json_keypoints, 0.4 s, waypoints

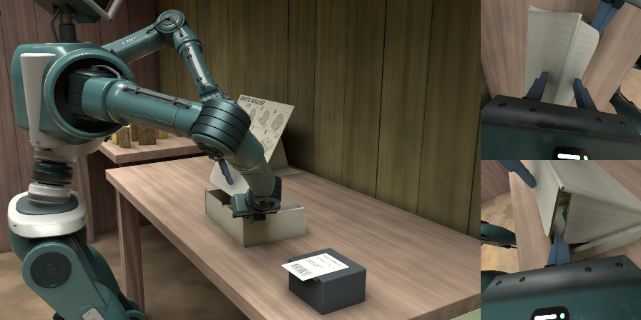R 414 -139 80, 9 81 -57, 99 -11 -1, 0. L 428 -57 164, 33 3 -94, -94 -8 -33, 50. Base. Camera -62 -1282 543, 36 90 -25, 93 -38 -1
{"right": {"points": [403.2, -236.2, 148.6, 404.1, -137.4, 79.8, 423.9, -139.7, 79.7]}, "left": {"points": [388.3, -61.2, 277.3, 395.2, -60.4, 152.5, 461.1, -54.6, 175.9]}, "base": [0.0, 0.0, 0.000]}

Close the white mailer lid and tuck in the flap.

{"right": {"points": [402.5, -235.8, 144.8, 403.2, -136.8, 76.3, 423.1, -139.2, 76.0]}, "left": {"points": [383.4, -60.7, 265.9, 399.8, -59.5, 142.3, 461.4, -54.1, 168.9]}}
